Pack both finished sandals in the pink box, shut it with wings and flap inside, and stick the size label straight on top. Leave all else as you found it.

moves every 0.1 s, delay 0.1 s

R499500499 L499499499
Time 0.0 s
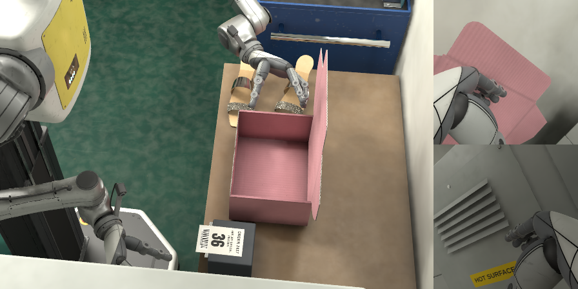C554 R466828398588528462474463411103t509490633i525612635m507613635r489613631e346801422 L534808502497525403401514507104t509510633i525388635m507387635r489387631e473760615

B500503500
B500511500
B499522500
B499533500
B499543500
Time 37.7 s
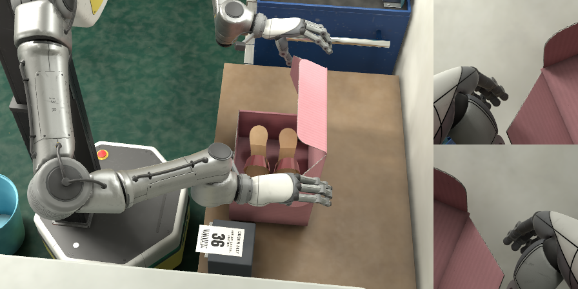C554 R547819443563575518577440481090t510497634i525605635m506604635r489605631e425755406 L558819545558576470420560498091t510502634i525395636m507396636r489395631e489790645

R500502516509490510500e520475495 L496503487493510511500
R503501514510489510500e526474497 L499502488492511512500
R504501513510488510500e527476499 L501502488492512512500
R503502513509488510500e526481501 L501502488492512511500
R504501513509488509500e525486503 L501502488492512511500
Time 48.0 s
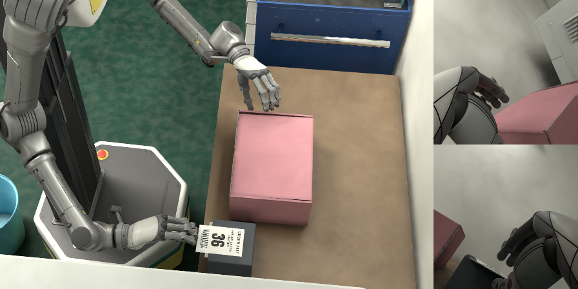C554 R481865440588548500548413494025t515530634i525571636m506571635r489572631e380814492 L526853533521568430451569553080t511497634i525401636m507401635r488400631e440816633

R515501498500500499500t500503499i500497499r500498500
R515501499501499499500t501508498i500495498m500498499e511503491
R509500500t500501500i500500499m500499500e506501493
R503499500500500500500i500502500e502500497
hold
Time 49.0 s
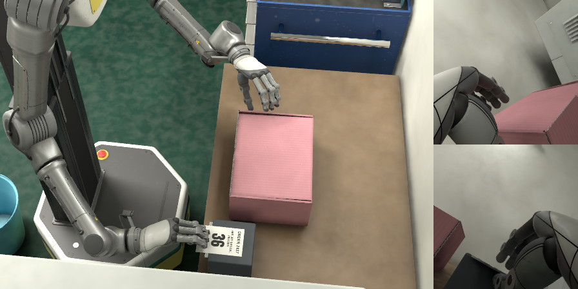C554 R487866439588547500547412494013t516536634i525567636m506565635r489566631e384815489 L526852533521568430451569553080t511497634i525401636m507401635r488400631e440816633

Rt501504500i500494500m500495500r500495500
Rt501505500i500494500m500495500r500495500
Rt501505500i500494500m500495500r500495500
Rt501505500i500494500m500495500r500495500
Rt500503499i500497499m500499499r500494500
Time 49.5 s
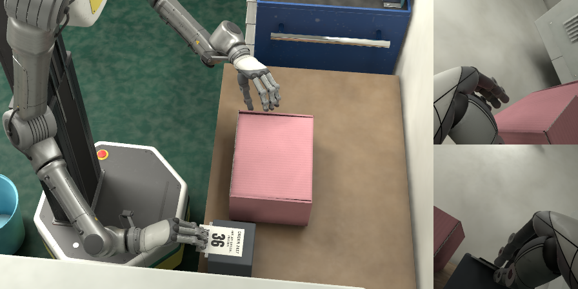C554 R487865439588547500547412494001t517542635i525559636m506559636r489559631e384815489 L526852533521568430451569553080t511497634i525401636m506401635r488400631e440816633

Rt501510496i499495497m500498498r500498499
Rt502517493i498493496m500496497r500497499
Rt502517493i498492496r500496498
Rt501515494i498491496m500494497r500497499
Rt501515494r500496498
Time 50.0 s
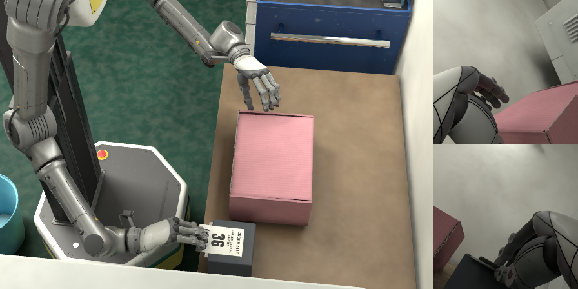C554 R487865439588547500547412494000t518545634i525558635m506559635r489558632e384815489 L526852533521568430451569553080t511497634i525401636m507401635r488400631e440816633

Rt501515495
Rt501515495
Rt501515495m499495498 L500499500t500499500i500501500m500502500r500502500
R499495501t501514494 L502497498502501500500t500498500m500501500
R500489501t501514494 L505494497504503499500t500491500i500505500m500503500r500505500
R501485500t501515494i499491497 L507493497505503499500t500498500i500502500r500503500
R502482500t500514495m500495498r500498499 L507493497505503500500t501497500i500504500m500505500r500504500
R503480500t500513495 L507493496505503500500t500498500i500501500m500501500r500503500
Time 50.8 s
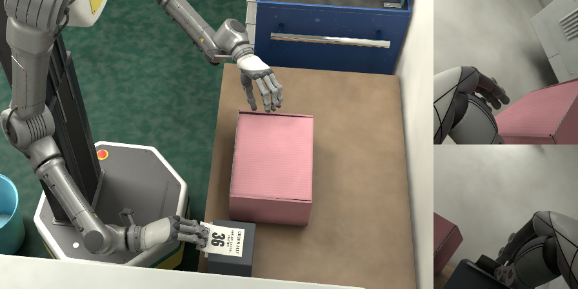C554 R488862439588547500547412494000t518546633i525557635m506558635r489555630e382814490 L528851532520571433453567557072t512492634i525405636m506403635r488404631e446814635

R503478500t500513495 L507493496504504499500t500489500i500506500m500502500r500504500
R506476500t500513495 L506493496504504499500t500499500i500502500m500502500
R507474500500500499500t500513495r500501501e491497497 L507493496505503499500t500498500i500504500m500505500r500504500
R507472500t500513495e489497495 L507493496505503500500t500499500i500504500m500505500r500504500
R505470499t500513495e487495494 L507493496505503500500m500505500r500505500
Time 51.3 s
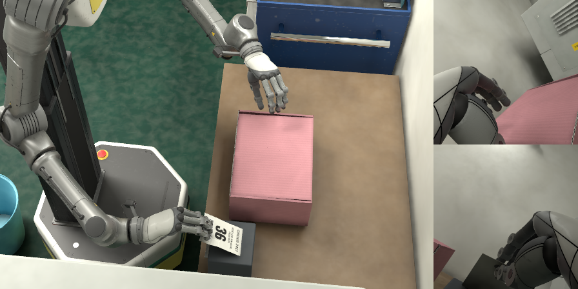C554 R491851438588547500547412494000t518546634i525557635m506558635r489554630e378813490 L532848530517577438457562565064t512488634i525409636m506408635r488409631e459809640

R504467500t500513495r500499500e482492486 L506493496505503499500t501496500i500505500m500505500r500504500
R503467502t500513495m500494497e480490484 L506493497505503499500i500502500m500501500r500504500
R505470508t500513495e485492489 L506493496505504500500t501488498i500507499m500503499r500503500
R509476515t500513495r500499500e492496497 L507493496505504500500t500499500i500502500m500502500
R515486523t500513495e500501505 L507493496505503500500t500498500i500504500m500505500r500504500
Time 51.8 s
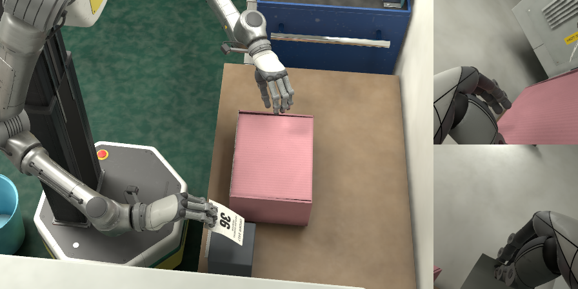C554 R494835439588547501547412494000t518546634i525557635m507558635r489554631e369809484 L536845528514582445461556573051t513482634i524416635m506413635r489416631e474801644

R520493530500501499500t500513495e505504510 L507493497505503500500t500499501i500504501r500505500
R522498536t500513495r500499500 L507493496504504499500i500505500m500505500r500505500
R523500538t500513495 L507493496504504499500t501496500i500505500m500504500r500505500
R523501539t500513495 L506493496505503500500t501496500i500504500m500504501
R523501539500501500500t500513495r500499499e513505513 L506493496505503500500t501496500i500504500m500504500r500504500
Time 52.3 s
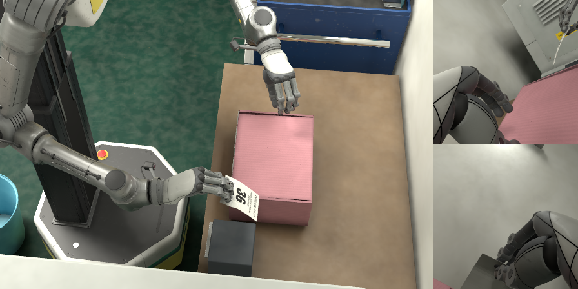C554 R505832457588547500546412493000t518546634i525557635m507558635r489553631e373811491 L540842525512587451467550580039t514477634i524423636m506421635r489423631e491788644

R523501538t500513495e513505512 L507493496505503500500t501496500i500503500m500505500r500503500
R523501538t500513495 L506493495505503499500i500503499m500502499r500504500
R523501538t500513495 L507493495505503499500t501488497i500508498m500504499r500503500
R523501538t500513495r500501500 L507493496505504500500t500498500i500503500m500502500
R523501538500501500500t500513495e518505515 L507493496505504500500t500498501i500503501m500504501r500504500
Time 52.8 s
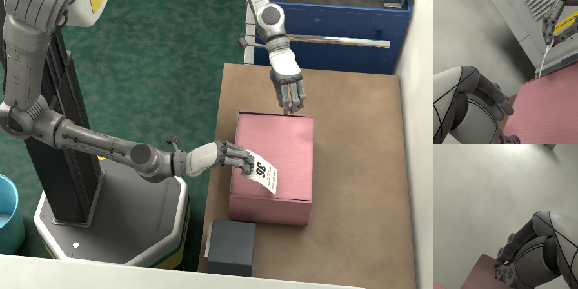C554 R517833474589546499546412493000t518546634i525557635m507558635r489552630e379814498 L543840523511590458471543586027t515471634i524429635m506425635r489428631e501779641

R523500539t500513495e518505509 L506493496505503499500t500501502i500502501m500504501r500505500
R523501538t499513495e518504504 L506493495505503499500t500497500i500504500m500505500
R521501535t499513495e519504504 L506493496505503500500t501496500m500505500r500503500
R513501522t499513495e513502502 L503495497504502500500t501492498i500504499m500502499
R504500508500500500500t499513495 Lt500499500i501500500m500501500
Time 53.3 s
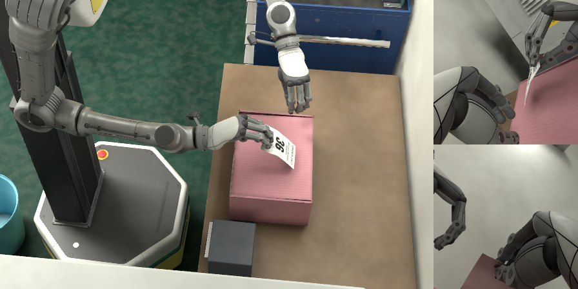C554 R530833494589546497546412492000t518546634i525557635m507558635r489553630e388816505 L547837521509593466477536591017t516466634i525434635m506432635r489433631e511768636

Rt499513495 Lt500497499i500502499m500501499
Rt499513495 Lt500494498i499504499m500503499
R498499500t499513495 Lt500501500i500499500m500499500
Rt499513495 Lt500498499i500501500m500500501
Rt499513495 Lt499505502i501497501
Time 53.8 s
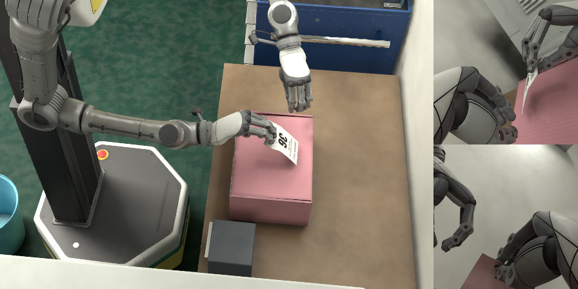C554 R531834496588547497546412492000t518546634i525557635m507558635r489553630e389816505 L548837521509594467477534591008t517460633i524438634m506435634r489434631e512765635

R499500499t499513495 L499499499i500498501
Rt499513495
Rt499513495
Rt499512495
Rt499512495
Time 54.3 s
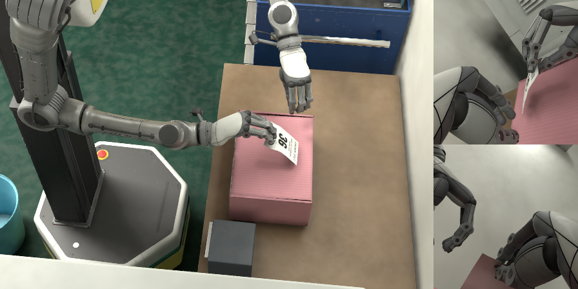C554 R531834496588547497546412492000t518546634i525557635m507558635r489553630e389816505 L548837521509594467477534591015t516465635i525435636m506434635r489434631e512765635

R498504500t499513495 L501501492
R498512500t499513495e504501503 L504504478
R496517500500500501500t499513495e502501501 L506506468
R492518499500500503500t499513496e498500496 L507506464
R489517501501500504500t499513496e494499492 L505506464
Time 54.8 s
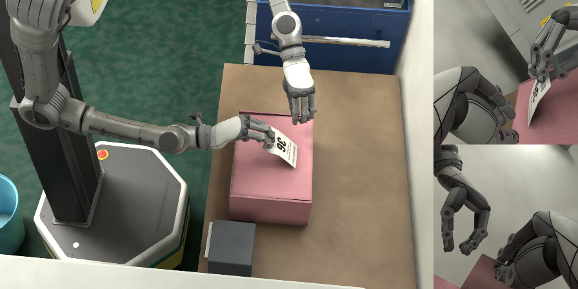C554 R529840496588548497548413492000t518545634i525557635m507558635r489553630e389816506 L550839509508594467477534591015t516465635i525435636m506434635r489434631e513769623

R487516501501500505500t499513495e492499489 L502507465
R488516501501500506500t499513495e493500488 L500508466
R490517501500500506500t499513495e495500488 L499510466
R493513502500500505500t499513495e497500490 L498508473
R496507500t499513495e499500494 L498503486
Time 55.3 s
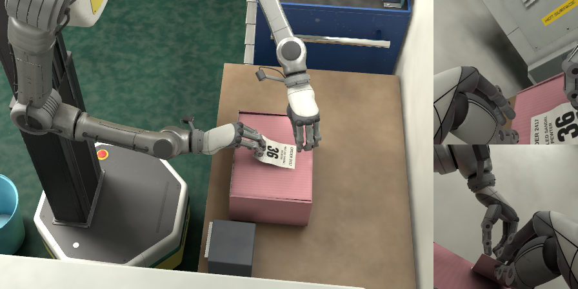C554 R524849496583556497555417491000t518546634i525557635m507558635r489553630e385815502 L551844493508594467477534591015t516465635i525435636m506434635r489434631e510773607

Rt499512495e501500497
Rt499512495
Rt499513495
Rt499513495
Rt499513495
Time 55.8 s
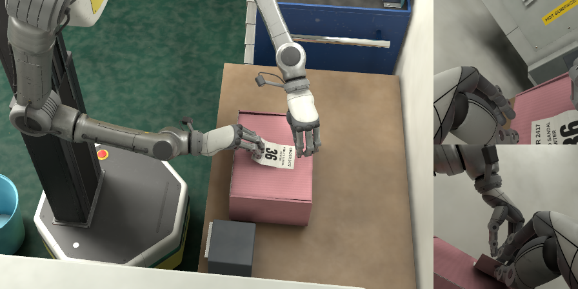C554 R524850496582557497557418491000t518545634i525557635m507558635r489553630e385815501 L551844491509594467477534591015t516465635i525435636m506434635r489434631e509774603

R499498502t499513495
Rt499513495
Rt499513495
Rt499513495
Rt499513495
Rt499513495 L498500501
Rt499513495 L497504500
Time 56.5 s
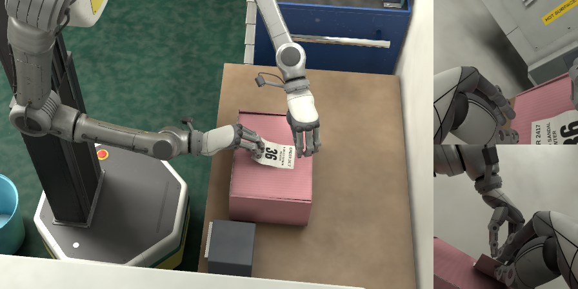C554 R524849496582557498557418491000t518545634i525557635m507558635r489553630e385815501 L551844491509594467477534591015t516465635i525435636m506434635r489434631e509775603

Rt499513495 L495507500
Rt499512495 L494509499
Rt499512495 L494509499
Rt499512495 L495509500
Rt499513496 L496508501
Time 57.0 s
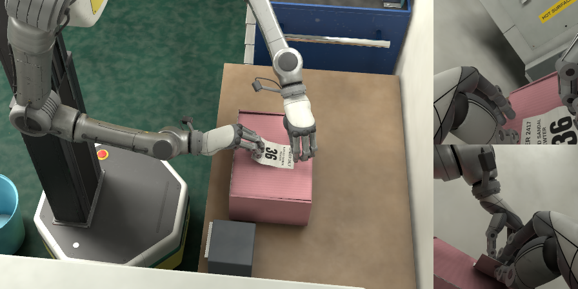C554 R524849496582557498557418491000t518545633i525557635m507558635r489553630e385815501 L549850490508594467477534591015t516465635i525435636m506434635r489434631e506779602

Rt499513496 L498507500
Rt499510497i498494498m500495498 L499506501
R500499501t500503498i499498499m500499499 L499504501
Rt500500499i500500499m500501500
Rt500499500r500501500 Lt499504501
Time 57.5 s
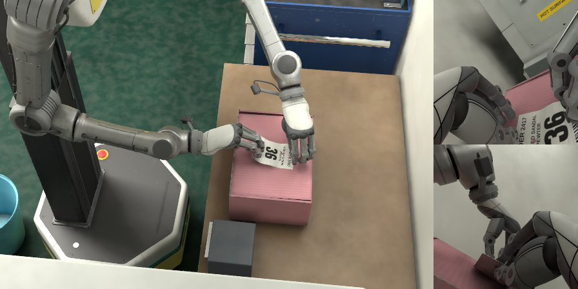C554 R524849497582557498556418491000t518545634i525557635m507558635r489553630e385815501 L549851491509594467477534591011t517462634i525435636m506434635r489434631e504781601

Rt500499500i500501500m500502500r500502500
Rt500499500i500501500r500502500 Lt499505501
Rt500497499i500503500m500504500r500504500
Rt499492500i500507500m500506500r500509501 Lt499506501
Rt498490500r500510501 Lt499507501
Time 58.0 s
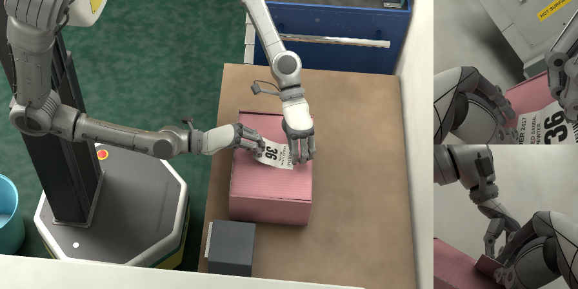C554 R524849497582557498556418491002t517542633i525560635m507561635r489556630e385815501 L549851490508594467477534591012t517462634i525435636m506434635r489434631e504780600

Rt498491501
R499499500501500501500t499493501i500502501m500502501r500505501 Lt499507502
R501498500501500506500t499494501i500503501m500503501r500504500 Lt499507502
R503498500501500511500t499494500i500503500m500503500r500504500 Lt499508502
R503498499501500514500t499495500i500503500m500504500r500504500
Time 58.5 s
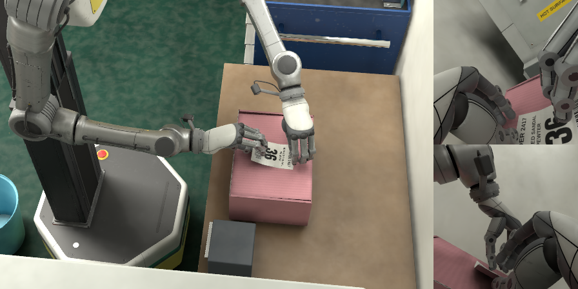C554 R525849497579561498561421490021t515530634i525567636m507567636r489567631e385815497 L549851490509594467477534591012t516462634i525435636m506434635r489434631e504780600

R503498499502500514500t500497500m500502500r500502500e517494430 Lt498509502
R503498500502499515500t499496500i500504500m500504500r500503500e523491434 L499503501
R503498500501499515500e529489441
R503498501501499515500t499496500i500504500m500504500r500504500e534487446 Lt498509502
R503498501501500515500t500497500e537486452
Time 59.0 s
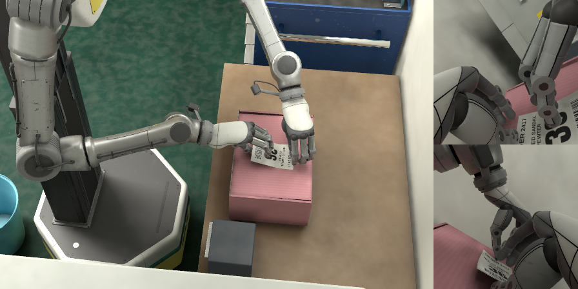C554 R526850496561579500579440489030t514525634i525572636m507572635r489572631e393812466 L548851490509594467477534591013t516463634i525435636m506434635r489434631e504780600

R503498501501500514500t499495500i500504500m500504500r500504500e539484459 Lt498510503
R502498501501499513500t500497500i500502500m500502500e546476453
R498498500501500509500t499495500i500504500m500503500r500504500e536478461
R493498500t500498500i500502500r500502500
R491498502i500503500m500503500r500503500 Lt498511502
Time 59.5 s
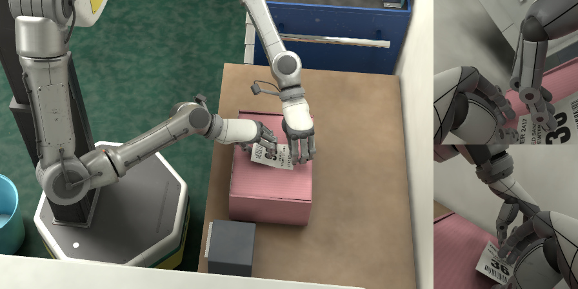C554 R525850496544590502589457487039t514521634i525576636m507576635r489577631e412803444 L548851490508594467477534591013t516463635i525435636m506434635r489434631e504780601

R491499502500499501500t500501500
R495499502t500501500 Lt498511501
Lt498512501
hold
hold
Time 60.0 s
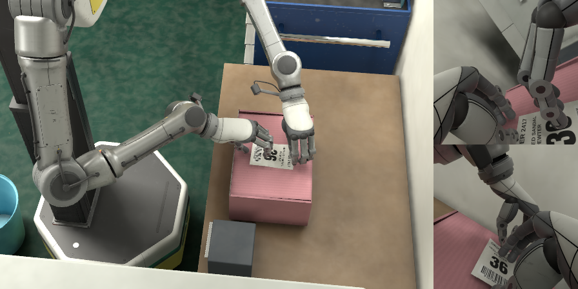C554 R523850497543590502590458488040t514522634i525579636m507579635r489580631e411802442 L549851490508594467477534591013t516464634i525435636m506434635r489434631e504780600

R495494500 L500504503t498512502
R490488497 L502505503
R487485491499500498500 L503506503
R487486484499500496500 L503506503
R488486478500500494500 L500507504t498513503
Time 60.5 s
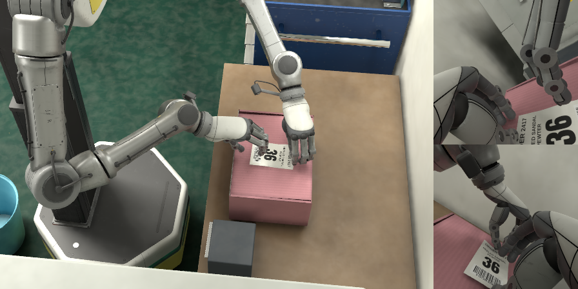C554 R518844493545589502589455488040t514522634i525579636m507579635r489580631e406799438 L549851490508594467477534591013t516463633i525435636m506434635r489434631e504781600

R489486475500500493500i500501500m500501500r500501500 L496507504
R490487471499500494500 L493506504t497515503
R490489469499500495500t500499500i500502500m500502500r500501500 L490506503t497517503
R491490465499501495500r500501500e486476478 L487506503t497519503
R491491464499501495500e491471474 L486506503
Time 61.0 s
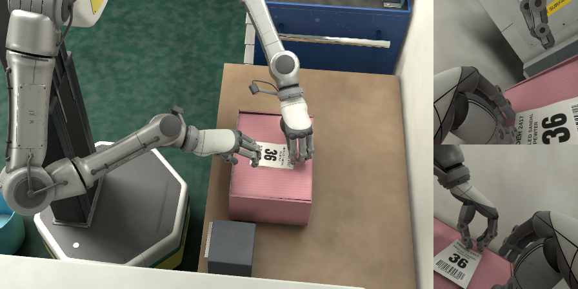C554 R513838477554584501584447488043t514521634i525580636m507581635r489581631e395789428 L547852491509594467477534591010t517460633i525435636m506434635r489434631e505780603

R492491462499500496500t500498500i499501500m500501500r500502500e490472477 L486506503t496520503
R493492463500500496500 L487506503t496521503
R494492463500500496500t500498500i500502500m500502500r500502500 L488506504
R494492466499500496500 L487506504t496521503
R496494478t500499500 L487507504t496521503
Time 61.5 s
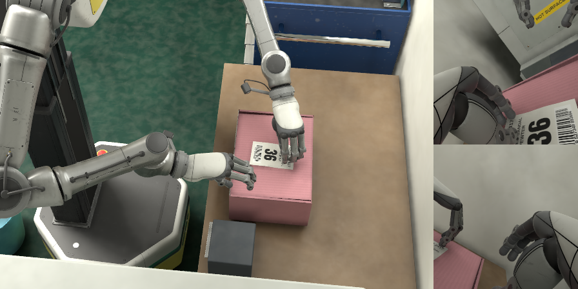C554 R510834459559580501580441489046t513520634i525582636m507582635r489583631e389778421 L542852492509594467477534591012t517462633i525435636m506434635r489434631e505780605

R498498492 L487507503
L488507503t496521503
L486507504
L486507504
L485508503t496522503
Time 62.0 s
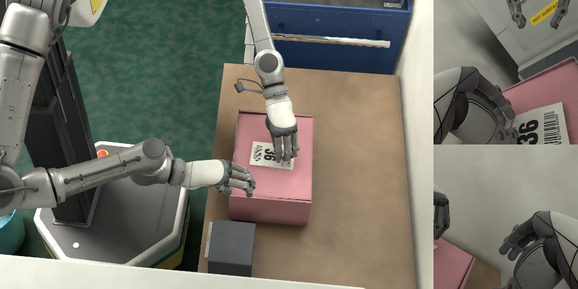C554 R510833456560580500579440489047t513519634i525583636m507583635r489583631e386776419 L537852493509594467477534591012t516462634i525435636m506434635r489434631e507778608

L485508503
L485508503t496523503
L487507503
L487507503
L487507503
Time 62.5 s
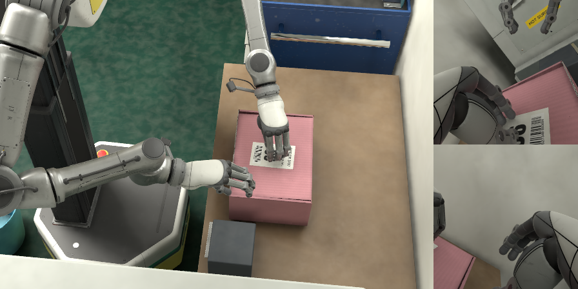C554 R510833456560580500579440489047t513519634i525583636m507583635r489583631e386776419 L532852493509594467477534591013t516464634i525435636m506434635r489434631e508777610

L486508503
L486508503
L486508503
L486508503
L486508503
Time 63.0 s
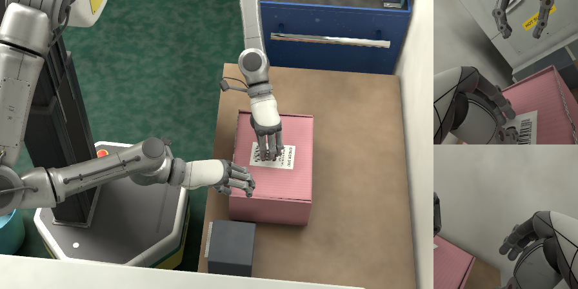C554 R510833456560580500579440489047t513519634i525583636m507583635r489583631e386776419 L528852494509594467477534591014t516464634i525435636m506434635r489434631e509776611

L487508503e496506501
L487506503e497504501
L490499503e502496501
L493490505t496522502i500499500m500499500r500499500e508488503
R499499501 L496484512e511482509
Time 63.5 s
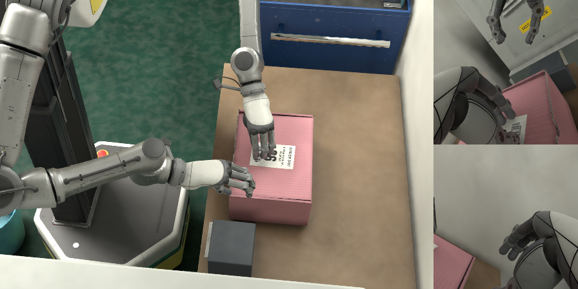C554 R510833455560580500579440489047t513519634i525583636m507583635r489583631e386776419 L523850495509594467477534591028t514478636i525434636m506434635r489434631e512771611

L496481521t499505500i500498500m500498500r500498500e512479518
L495482533t502489499i500497500m500497500r500496500e509481529
L494484542t503484498m500498500r500497500e505484538
L493485546t502489498i500495500m500496500r500495500e501486544
L493485547t501494499i500498500m500498500r500499500e499486544
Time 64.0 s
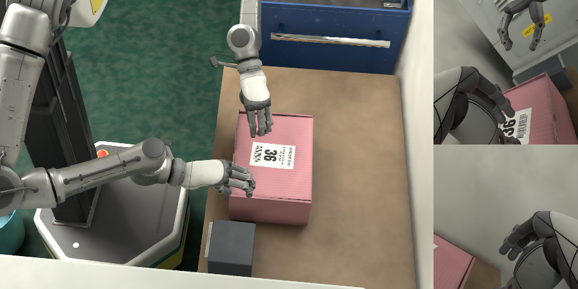C554 R510833456560580500579440489047t513519634i525583636m507583635r489583631e386776419 L522842510509594467477534591026t515473635i525431636m506431635r489430631e516763623

L494486547t500501500i500496500m500495500r500496500e496487544
L494486547t500501500i500499500m500498500r500499500e493486545
L494486547t499504500i500495500m500496500r500495500e489488546
L494486544t499505500i500495500m500496500r500495500e486490543
L496491528e490494528
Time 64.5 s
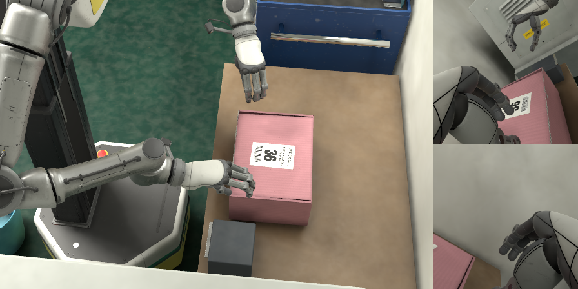C554 R510833455560580500579440489047t513519634i525583636m507583635r489583631e386776419 L519835533509594467477534591031t515473635i525426636m506426635r489425631e514755646

L498497511e495500510
L499500501e499501501
hold
hold
hold
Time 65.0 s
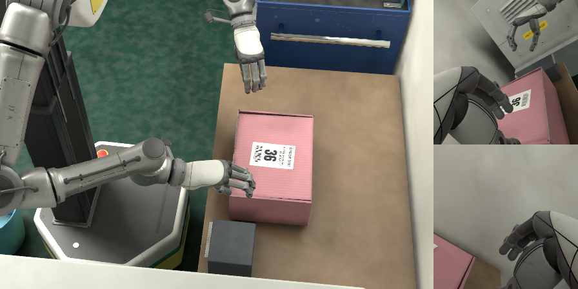C554 R510833455560580500579440489047t513519634i525583636m507583635r489583631e386775419 L518834538509594467477534591038t514476635i525423636m506423636r489422631e511753653

hold
L498499502
R499499501 L498499502
R499499501 L499499502
hold
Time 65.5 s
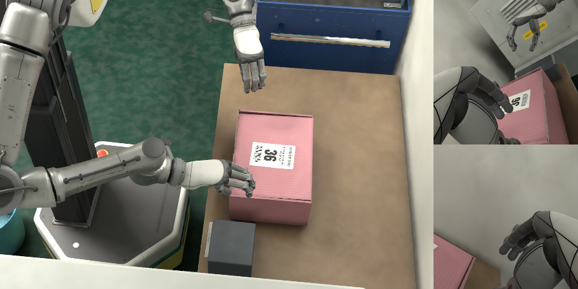C554 R510833456560580500579440489047t513519634i525583636m507583635r489583631e386775419 L518834538509594467477534591038t514476635i525423636m506423636r489422631e511753653

hold
hold
hold
hold
hold
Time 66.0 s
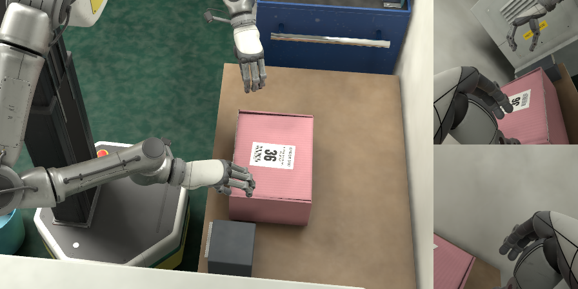C554 R510833456560580500579440489047t513519634i525583636m507583635r489583631e386775419 L518834539509594467477534591038t514476635i525423636m506423636r489422631e511753654

hold
hold
hold
hold
hold
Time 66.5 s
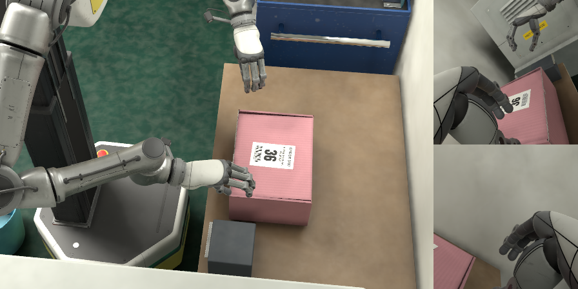C554 R510833456560580500579440489047t513519634i525583636m507583635r489583631e386775419 L518834539509594467477534591038t514476635i525423636m506423636r489422631e511753654

done
